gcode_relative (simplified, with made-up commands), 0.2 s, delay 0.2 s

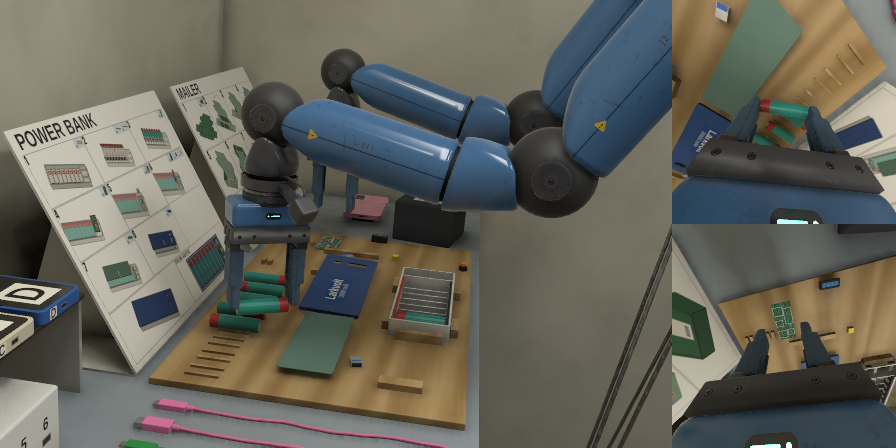R 570 -258 83, 0 0 -100, -100 6 0, 46. L 583 172 68, 1 1 -100, 87 49 1, 64. Base. Camera 359 1089 435, 14 -95 -28, -98 -17 7

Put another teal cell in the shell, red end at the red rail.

T2 G91 G1 X-30.3 Y-18.9 Z0.2 A0.0 B0.0 C23.1 S60.2
